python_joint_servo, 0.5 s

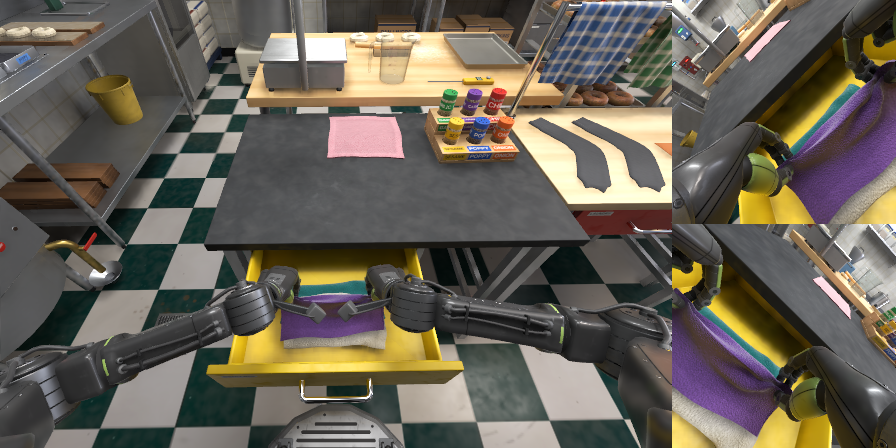R joints 42 39 -82 120 10 -77 75, 391 -92 793, 2 -1 -100, 99 15 2, 6, tips 16 40 123, 23 62 124, 6 60 124, -10 43 56, -22 42 51. L joints 27 39 -66 121 6 -77 63, 390 107 792, 3 1 -100, -99 15 -3, 4, tips 16 -43 122, 24 -62 125, 6 -60 125, -10 -43 56, -22 -41 51. Torso joints 444. Base. Head 0 50. Camera 99 0 1409, 64 0 -77, 0 -100 0
right.servo_j([0.734, 0.686, -1.439, 2.092, 0.166, -1.335, 1.313])
right.gripper.move(0.006)
right.move_thumb(0.016, 0.040, 0.123)
right.move_index(0.023, 0.062, 0.124)
right.move_middle(0.006, 0.060, 0.124)
right.move_ring(-0.010, 0.043, 0.056)
right.move_little(-0.022, 0.042, 0.051)
left.servo_j([0.469, 0.676, -1.144, 2.110, 0.100, -1.338, 1.100])
left.gripper.move(0.004)
left.move_thumb(0.016, -0.043, 0.122)
left.move_index(0.024, -0.062, 0.125)
left.move_middle(0.006, -0.060, 0.125)
left.move_ring(-0.010, -0.043, 0.056)
left.move_little(-0.022, -0.041, 0.051)
torso.move(0.444)
base.move(0.000, 0.000, 0.000)
head.move(0.000, 0.871)

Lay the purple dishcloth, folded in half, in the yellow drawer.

right.servo_j([0.726, 0.655, -1.431, 1.946, 0.129, -1.211, 1.299])
right.gripper.move(0.000)
right.move_thumb(0.017, 0.057, 0.116)
right.move_index(0.022, 0.053, 0.121)
right.move_middle(0.005, 0.053, 0.121)
right.move_ring(-0.011, 0.042, 0.056)
right.move_little(-0.021, 0.041, 0.052)
left.servo_j([0.473, 0.644, -1.138, 1.966, 0.058, -1.203, 1.091])
left.gripper.move(0.000)
left.move_thumb(0.017, -0.058, 0.116)
left.move_index(0.022, -0.053, 0.122)
left.move_middle(0.006, -0.051, 0.120)
left.move_ring(-0.011, -0.043, 0.056)
left.move_little(-0.021, -0.041, 0.051)
